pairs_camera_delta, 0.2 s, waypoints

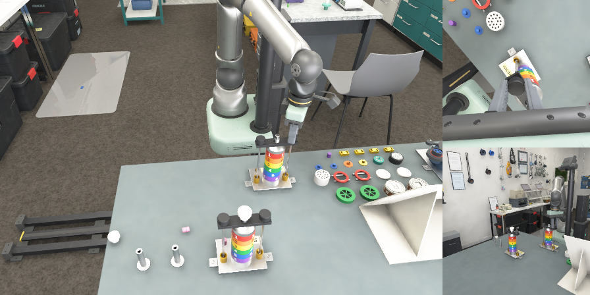R 211 -34 924, 0 75 67, -37 62 -69, 25. Camera 789, 0 -75 -66

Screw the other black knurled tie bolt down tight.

position x=+1 y=+0 z=+0 rotation rx=+0.0 ry=-0.4 rz=-0.3 grip=+15
